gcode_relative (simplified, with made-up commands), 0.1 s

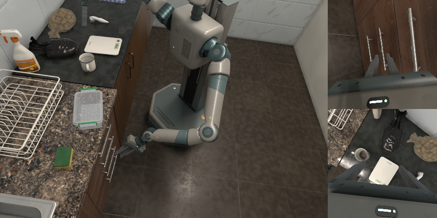R 562 -383 657, 20 -7 -98, -34 -94 0, 128. L 732 192 79, 68 -30 -67, 50 -49 71, 28. Camera 978 792 1424, -41 -43 -80, -78 62 7

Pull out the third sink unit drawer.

T2 G91 G1 X7.0 Y-3.5 Z-7.0
